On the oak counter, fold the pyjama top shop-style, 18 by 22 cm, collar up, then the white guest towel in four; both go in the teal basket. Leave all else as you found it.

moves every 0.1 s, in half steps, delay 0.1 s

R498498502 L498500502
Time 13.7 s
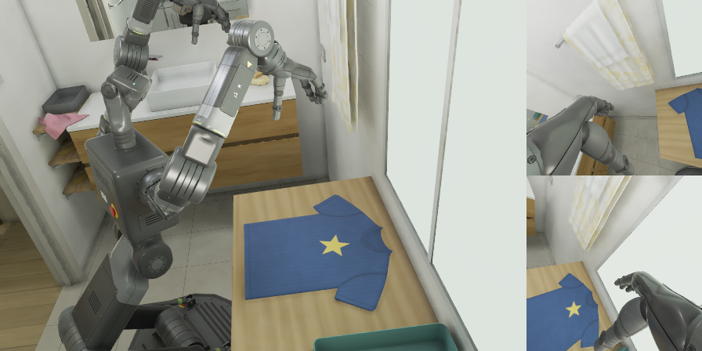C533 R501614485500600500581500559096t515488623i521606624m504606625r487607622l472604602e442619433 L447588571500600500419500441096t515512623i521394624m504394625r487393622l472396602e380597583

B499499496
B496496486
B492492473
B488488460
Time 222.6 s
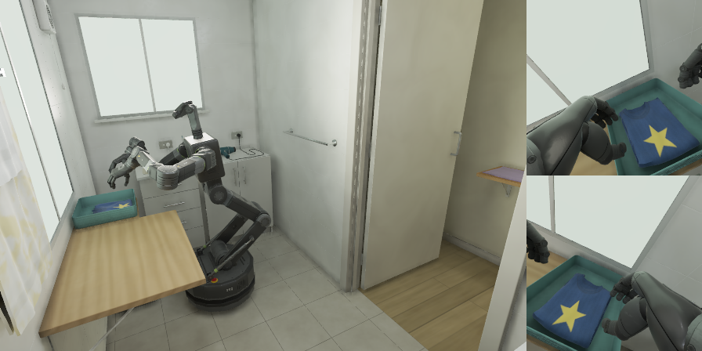C519 R276630665498595468410484459042t515518624i521575625m504576625r487576622l472578609e302649741 L297630621474595519589516542042t515481624i521425625m504425625r487424622l472422610e385606566

R474428528500502525500 L504426461480498517500
R473422531500504525500 L505422459478496516500
R473420533500504527500 L505420459478494516500e518464497
R473416538502504528500 L505414458478494516500
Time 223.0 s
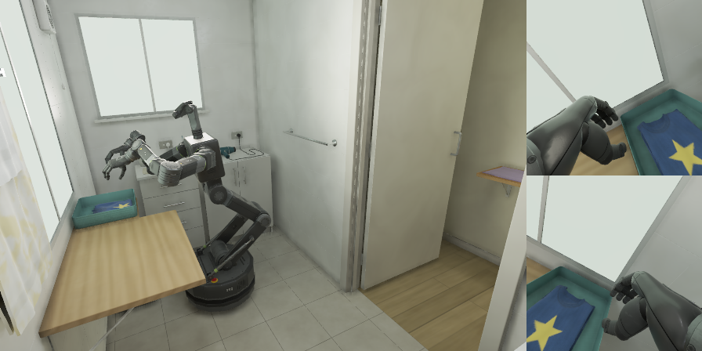C519 R270616670480593468414468460042t515518624i521575625m504576625r487576622l472578609e298641743 L297616612463593505586532540042t515481624i521425625m504425625r487424622l472422610e389601565

R473416540502506526500 L507416458478494516500
R475414540500506525500 L507416458478494516500
R475420540500506525500 L507418458481494515500
R477424539501506523500 L508422463483494513500
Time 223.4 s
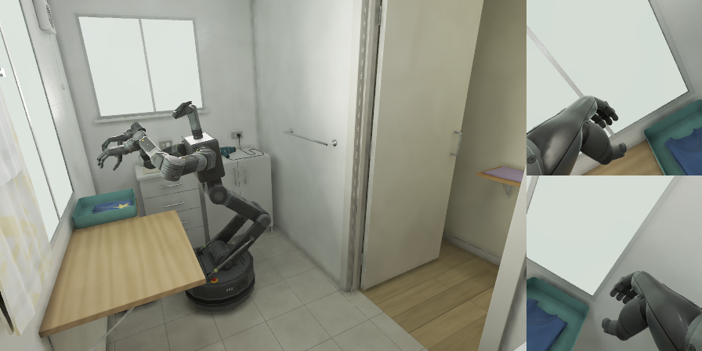C519 R263598678462588471420453463042t515518624i521575625m504576625r487576622l472578609e294631747 L297598602452587489579548537042t515481624i521425625m504425625r487424622l472422610e393594564

R479428539502506521500 L507428464483494513500
R482436536500506519500 L508436469486494512500e511480499
R486446529500506515500 L508446475489494509500e510484501
R492466518499504508500 L505466485492496506500e504490501
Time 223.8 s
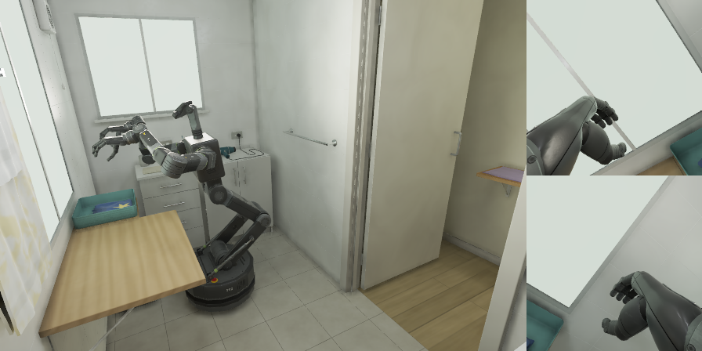C519 R258584686448581473427441466042t515518624i521575625m504576625r487576622l472578609e292624751 L298583594445581477573559534042t515481624i521425625m504425625r487424622l472422610e396591564

R498488508 Le502496501
hold
L501498503
hold
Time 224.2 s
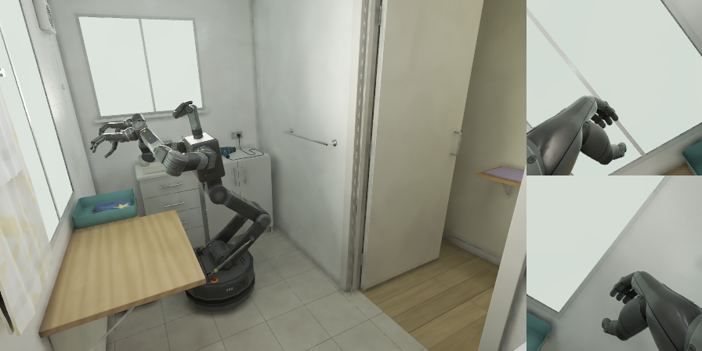C519 R256579688444579474428439467042t515518624i521575625m504576625r487576622l472578609e292621751 L298579592444578473571562533042t515481624i521425625m504425625r487424622l472422610e397589564

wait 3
L503498503
hold
L501496503
hold
hold
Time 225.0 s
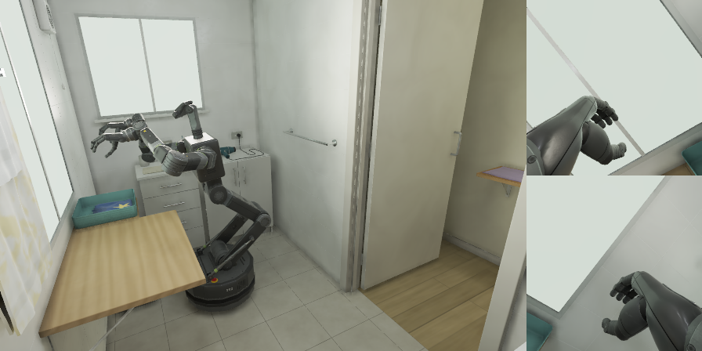C519 R256579688444579474428439467042t515518624i521575625m504576625r487576622l472578609e292622751 L298579592444578473571562533042t515481624i521425625m504425625r487424622l472422610e397589564

B500501503
B501506510
B501512522
B501518534
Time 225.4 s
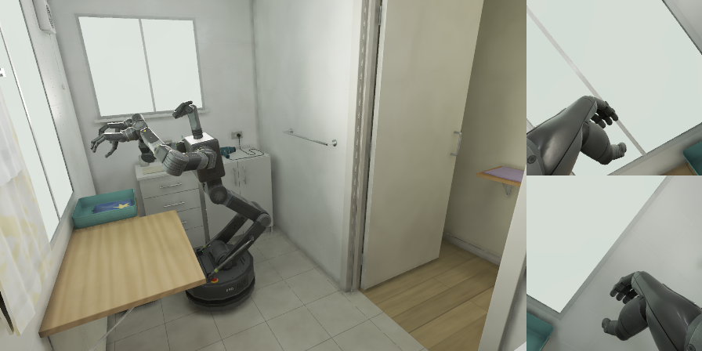C519 R256580686445579473429439466042t515518624i521575625m504576625r487576622l472578609e292622749 L300579591444578473571562534042t515481624i521425625m504425625r487424622l472422610e398589563

L507500492 B501523544
B502528553
B502532561
B502536568
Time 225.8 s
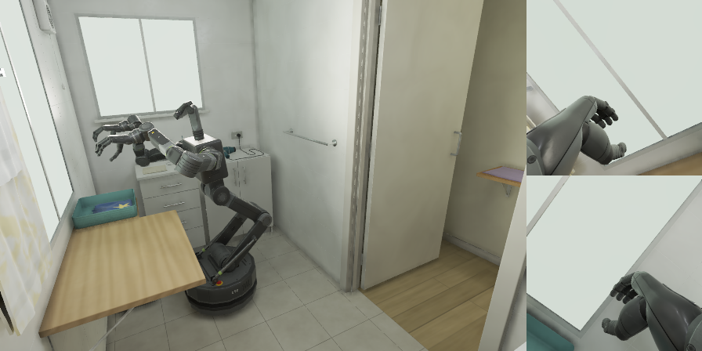C519 R263580658449579467434439457042t515518624i521575625m504576625r487576622l472578609e289621725 L318579569448578466566562543042t515481624i521425625m504425625r487424622l472422610e419589554

B501539573
B501540576
R506496502499500502500 B501541579
B501540577
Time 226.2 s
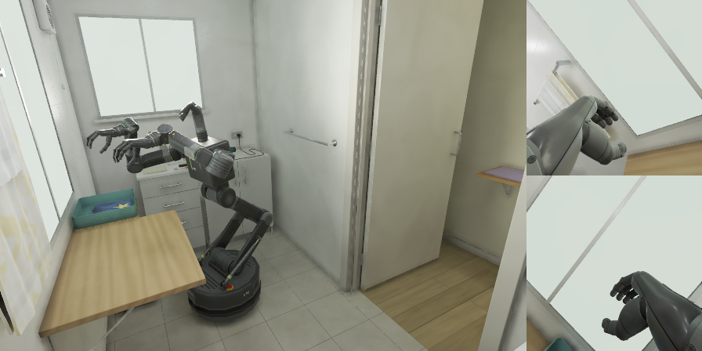C519 R281580613457579456444439444042t515518624i521575625m504576625r487576622l472578609e293622685 L354579538457578455555562556042t515481624i521425625m504425625r487424622l472422610e456589546

B501540576
B502538572
R499498504 B502535567
B501530558
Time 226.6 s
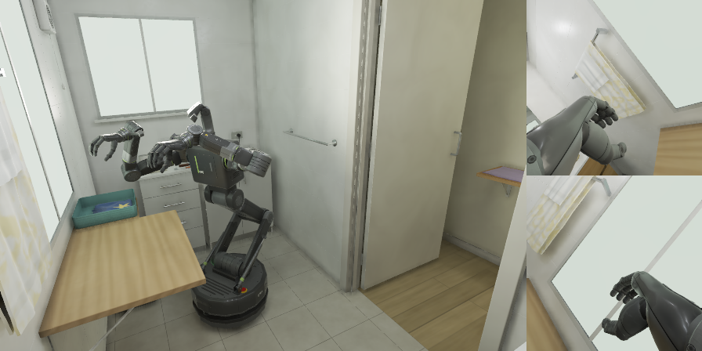C519 R311579571468579447459438433042t515518624i521575625m504576625r487576622l472578609e305622644 L399579515468578447541562567042t515481624i521425625m504425625r487424622l472422610e496589546

B501526549
B502521540
B501515530
B501509519
